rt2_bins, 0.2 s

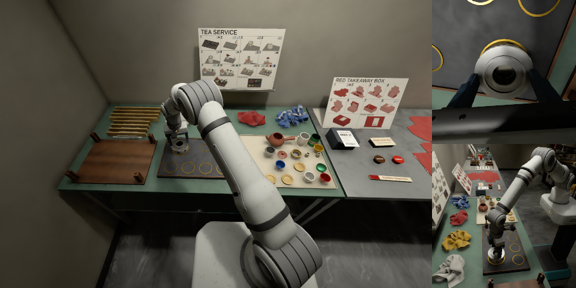R 601 365 78, -1 0 -100, -26 97 0, 77. Base. Camera 0 152 806, 63 1 -78, 2 -100 0

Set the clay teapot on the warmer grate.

0 129 123 153 128 128 142 6 128 128 128
